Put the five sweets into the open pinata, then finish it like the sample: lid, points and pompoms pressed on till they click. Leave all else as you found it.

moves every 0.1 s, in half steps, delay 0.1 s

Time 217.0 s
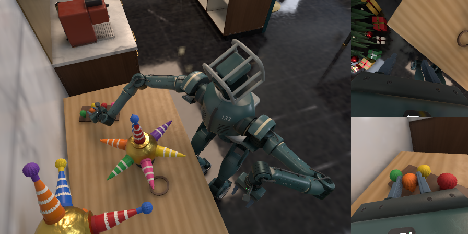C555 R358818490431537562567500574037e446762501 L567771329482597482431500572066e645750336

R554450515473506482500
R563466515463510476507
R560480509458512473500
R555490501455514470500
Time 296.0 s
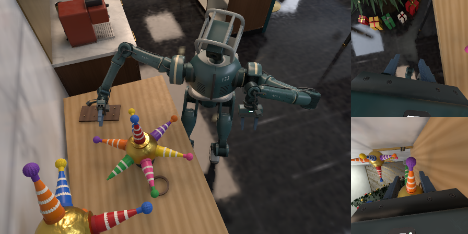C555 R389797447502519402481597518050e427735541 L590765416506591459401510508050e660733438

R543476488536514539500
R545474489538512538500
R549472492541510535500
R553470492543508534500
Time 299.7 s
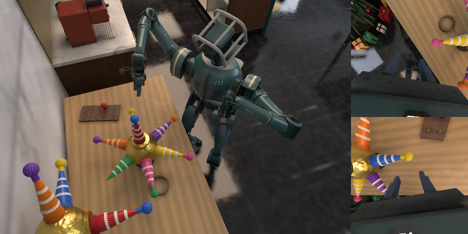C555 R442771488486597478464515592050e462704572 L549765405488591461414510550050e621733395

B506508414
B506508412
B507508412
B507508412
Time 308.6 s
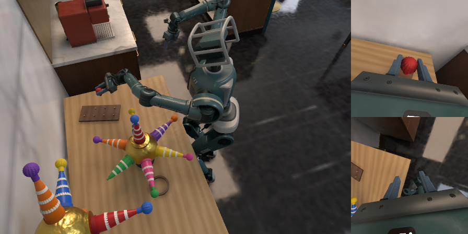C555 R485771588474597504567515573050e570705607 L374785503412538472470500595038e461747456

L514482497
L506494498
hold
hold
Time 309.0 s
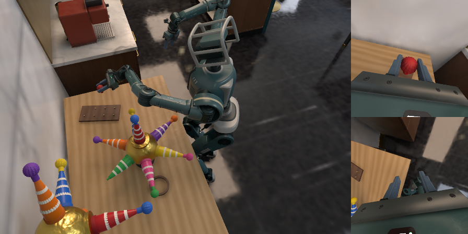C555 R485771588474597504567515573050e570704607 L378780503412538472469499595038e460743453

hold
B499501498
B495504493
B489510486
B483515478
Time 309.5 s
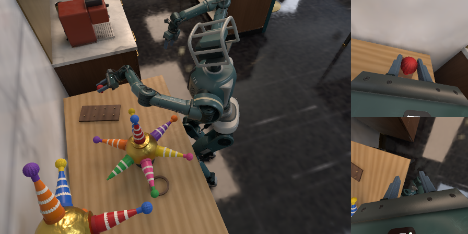C555 R486771588474597504567515573050e571704606 L378780503412538472470499595038e461743453

B477521470
B473525463
B469530457
B465533452
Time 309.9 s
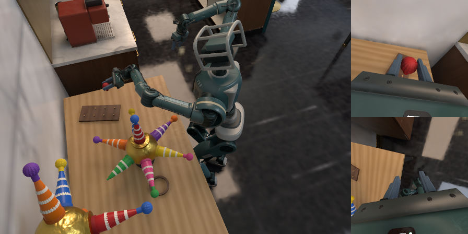C555 R502771584475597506573515567050e588704595 L387780508410538480478499598038e465743452

B462536447
B459538444
B458540442
B457541441
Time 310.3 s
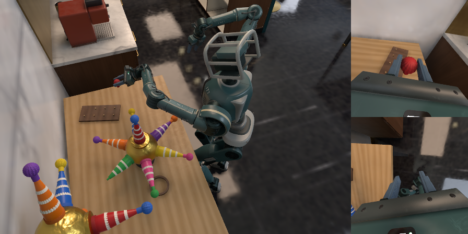C555 R529771574476597509582515555050e616705572 L404780516408538493492499600038e473743449

B458542441
B458541442
B459539443
B462536446
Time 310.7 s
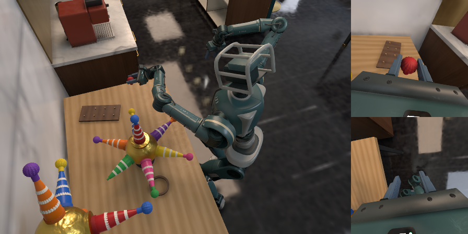C555 R557771557478597513590515540050e643705541 L425780521408538509509499600038e481743443

B465534451
L499502502 B468530457
B472526462
B477521468
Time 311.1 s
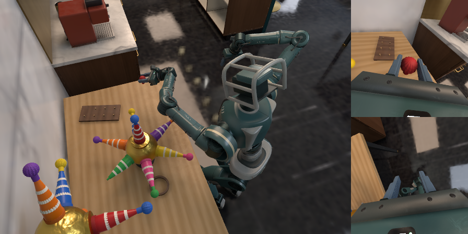C555 R579771540480597517595515527050e662705511 L443780523410538522524499597038e487743438

B482516476
B488511484
B494506492
hold
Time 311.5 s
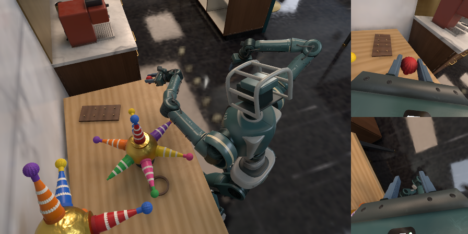C555 R590771529481597518597515520050e669705495 L452780523412538529531499595038e490743435

hold
hold
hold
L502498497
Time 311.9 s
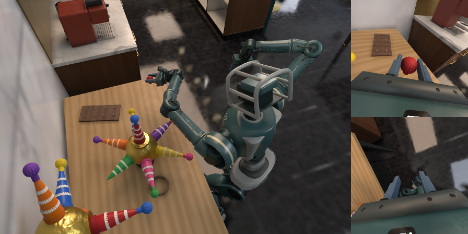C555 R590771529481597518597515519050e670704494 L453780524412538529531499595038e490743435

L509492485
L519484469
L533472443
L542464420e462454447
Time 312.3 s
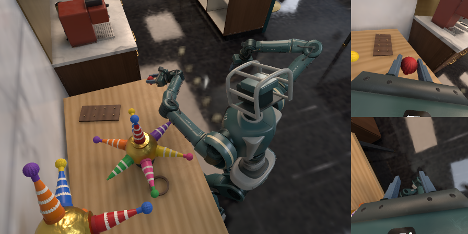C555 R590771529481597518597515519050e670704494 L455778520412538530532499595038e488741432

L545462403499500497500e461450437
L544464398501500494500e461456429
L542470397508502484500e457466417
L539474397514504473500e453476404
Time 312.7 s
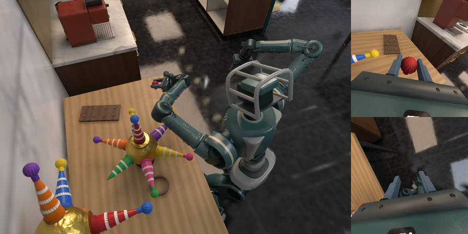C555 R590771529481597518597515519050e670705494 L463772505413539531533499595038e480732419

L536480398518508462500e450492385
L533484400523510455500e453506370
L530486401525510452500e459518360
L527488402526510450500e470528350
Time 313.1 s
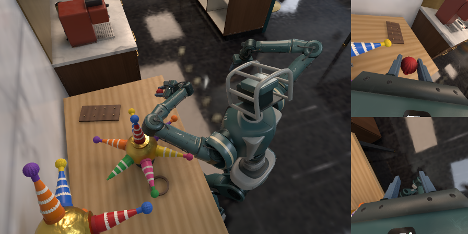C555 R590771529481597518597515519050e670705494 L472766482427554542535478591038e470729396

L525490398526510450500e483540340
L522492394527510451500e503546326
L517494391526508450500
L511496390525506452500
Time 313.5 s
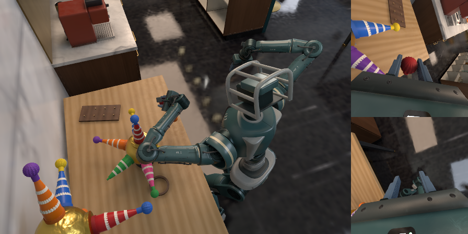C555 R590771529481597518597515519050e670705494 L477764460451565558530450581038e467737364

L504498390524506454500
L499500390523504458500
L492500390521502461500
L488504389518502462500
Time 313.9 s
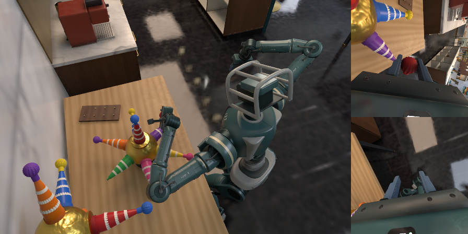C555 R590771529481597518597515519050e670704494 L478764437474566571514430570038e481750328

L480508391516502465500e619566413
L474512393517500468500e609564440
L466516395515498472500
L460520396511498474500
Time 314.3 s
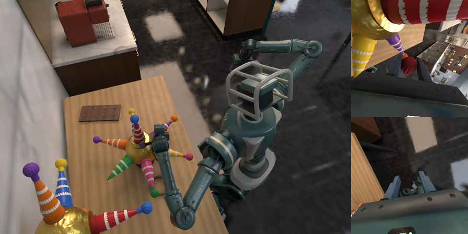C555 R590771529481597518597515519050e670705494 L474765415490561579496421561038e506764309

L454524399509498477500
L446528404508496479500e537522492
L440532407507494481500e520518498
L435536411504492482500e507510500
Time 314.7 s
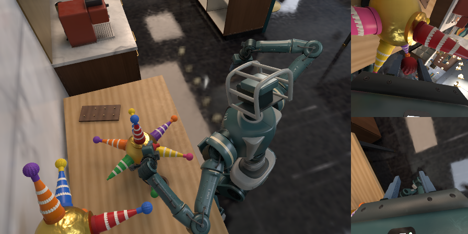C555 R590771529481597518597515519050e670705494 L465770393499555584481418554038e519770304

L429538417504490486500e493502503
L423540423502490489500e484494504
L417544428501490491500e471494508
L413548435500488493500
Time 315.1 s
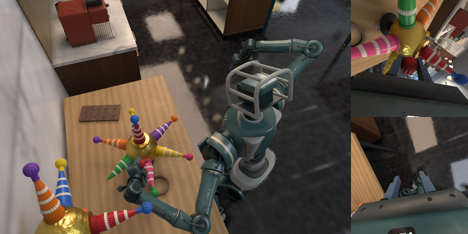C555 R590771529481597518597515519050e670704494 L451778376500551586469418549038e519771305

L408548444499486497500
L404550451498484499500
L399550457497482501500
L395552464496480502500
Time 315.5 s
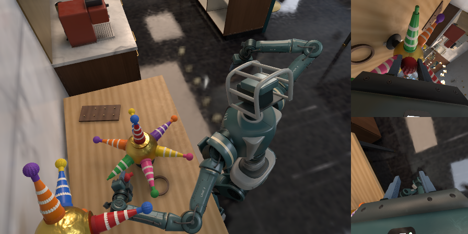C555 R590771529481597518597515519050e670704494 L433787363494551586462419545038e510769308

L392552474496478507500
L389552482496478510500
L395548492495478511500
L407540499495480511500
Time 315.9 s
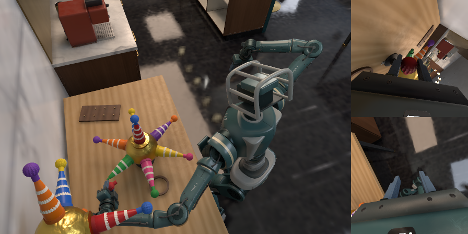C555 R590771529481597518597515519050e670704494 L412798357481551584458418540038e497764314

L431528505496484510500
L455516505499488506500
L479508504498494503500
hold
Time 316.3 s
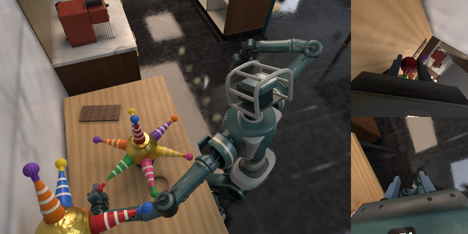C555 R590771529481597518597515519050e670704494 L397804357469551580459416537038e487759322

hold
L500500500
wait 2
L501500505
L505500510503500499500
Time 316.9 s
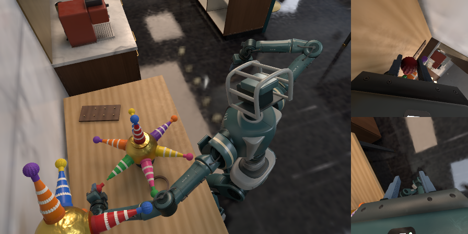C555 R590771529481597518597515519050e670704494 L396805357468551580460416537038e486758323

L511500513504500498500
L514500516
L512498515501498498500e519520484
L507498511501498498500e513516489
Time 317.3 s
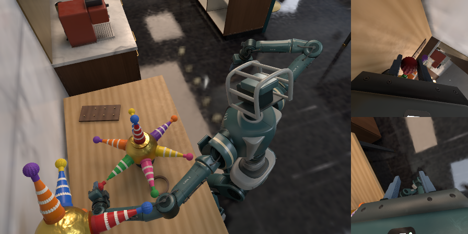C555 R590771529481597518597515519050e670704494 L398805360469550581459416536038e488760321

hold
hold
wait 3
L503502499
hold
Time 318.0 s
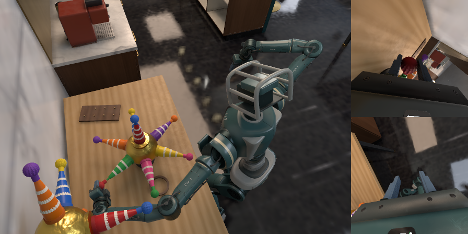C555 R590771529481597518597515519050e670704494 L399805361468550581458417535038e490762319

hold
hold
L501500503
L503498507
L505498508
